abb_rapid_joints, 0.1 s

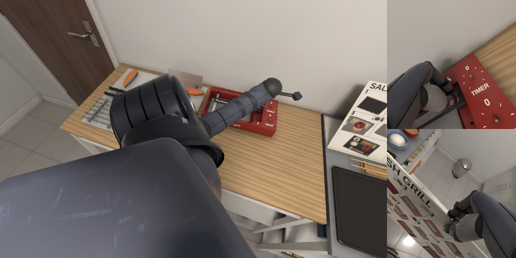R joints -4 124 7 125 93 -68 85, 417 -375 384, -16 14 -98, 73 -65 -21, 0, tips 15 39 124, 21 54 125, 4 50 126, -12 47 122, -27 50 109. L joints 16 23 9 84 -5 -77 44, 542 502 73, 0 0 -100, -57 -82 0, 0, tips 15 -39 125, 17 -50 125, 6 -44 71, -10 -40 63, -21 -39 57. Torso joints 845. Base. Head 73 56. Camera 72 67 695, 17 53 -83, 95 -30 0
T_ROB_R: MoveAbsJ [-4.1,124.3,6.8,125.3,93.5,-68.2,84.8], vmax, fine, tool0;
T_ROB_R: g_MoveTo 0.0;
T_ROB_R: Set_thumb [15.4,39.0,124.5];
T_ROB_R: Set_index [21.4,53.8,125.1];
T_ROB_R: Set_middle [4.5,50.0,126.0];
T_ROB_R: Set_ring [-11.9,46.9,121.8];
T_ROB_R: Set_little [-27.5,49.6,108.7];
T_ROB_L: MoveAbsJ [15.8,23.4,9.4,84.2,-5.4,-76.6,43.6], vmax, fine, tool0;
T_ROB_L: g_MoveTo 0.0;
T_ROB_L: Set_thumb [14.6,-38.8,125.2];
T_ROB_L: Set_index [17.0,-50.1,125.1];
T_ROB_L: Set_middle [6.4,-43.6,71.0];
T_ROB_L: Set_ring [-9.7,-40.0,63.0];
T_ROB_L: Set_little [-21.2,-39.0,57.1];
Set_torso [845.3];
Set_base [0.0,0.0,0.0];
Set_head [72.5,56.0];

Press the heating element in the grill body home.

T_ROB_R: MoveAbsJ [-4.7,124.7,7.4,125.1,93.8,-68.2,84.9], vmax, fine, tool0;
T_ROB_R: Set_thumb [14.0,54.0,119.1];
T_ROB_R: Set_index [20.2,45.9,122.1];
T_ROB_R: Set_middle [4.9,43.9,122.9];
T_ROB_R: Set_ring [-11.9,45.4,120.8];
T_ROB_R: Set_little [-27.5,49.5,108.6];
T_ROB_L: MoveAbsJ [15.9,23.2,9.3,82.8,-5.6,-75.4,43.9], vmax, fine, tool0;
T_ROB_L: Set_thumb [14.8,-42.4,123.8];
T_ROB_L: Set_index [16.9,-51.2,125.1];
T_ROB_L: Set_middle [6.4,-43.6,73.1];
T_ROB_L: Set_ring [-9.7,-40.1,64.6];
T_ROB_L: Set_little [-21.2,-39.0,58.7];
Set_base [0.0,0.1,0.0];
